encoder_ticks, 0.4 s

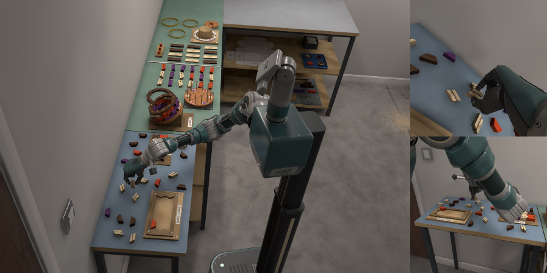R joints 21 33 -29 103 13 -73 41, 571 -189 74, 6 -2 -100, 99 -13 6, 6, tips 15 32 124, 16 61 125, 7 44 67, -10 40 59, -21 39 53. Torso joints 826. Base. Camera 570 1023 1433, -18 -72 -67, -98 20 5
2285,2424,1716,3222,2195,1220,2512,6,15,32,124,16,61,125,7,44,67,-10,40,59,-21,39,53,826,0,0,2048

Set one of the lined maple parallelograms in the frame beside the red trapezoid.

2255,2313,1639,3300,2025,1101,2616,0,17,41,121,17,52,122,7,43,64,-10,41,57,-21,40,51,826,0,0,2048
